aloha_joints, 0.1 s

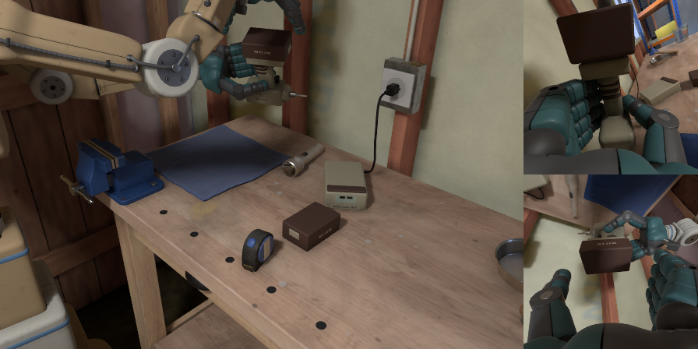R joints 62 16 79 41 -101 -96, 723 -85 395, 43 45 -78, -60 79 12, 153, tips 0 -91 181, 43 88 183, 14 88 183, -14 88 183, -43 88 183. L joints 38 3 59 91 -43 -23, 765 -25 231, 61 -79 -1, -69 -53 -48, 33, tips 0 33 180, 43 -25 184, 14 -25 184, -14 -25 184, -43 -25 184. Torso joints 647. Camera 73 -1015 621, 49 71 -50, 82 -57 -1
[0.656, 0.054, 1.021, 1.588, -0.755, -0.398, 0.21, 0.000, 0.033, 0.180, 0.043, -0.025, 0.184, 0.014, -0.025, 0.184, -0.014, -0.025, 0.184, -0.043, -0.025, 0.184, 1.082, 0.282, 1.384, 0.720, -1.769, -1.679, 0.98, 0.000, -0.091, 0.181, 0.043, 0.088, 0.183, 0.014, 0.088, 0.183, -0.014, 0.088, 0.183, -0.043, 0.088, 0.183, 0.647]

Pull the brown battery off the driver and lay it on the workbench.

[0.658, 0.056, 1.026, 1.588, -0.763, -0.397, 0.11, 0.000, 0.008, 0.171, 0.043, -0.014, 0.180, 0.014, -0.015, 0.180, -0.014, -0.015, 0.180, -0.043, -0.014, 0.181, 1.079, 0.287, 1.375, 0.742, -1.766, -1.719, 0.97, 0.000, -0.091, 0.181, 0.043, 0.087, 0.184, 0.014, 0.087, 0.184, -0.014, 0.087, 0.184, -0.043, 0.087, 0.184, 0.647]
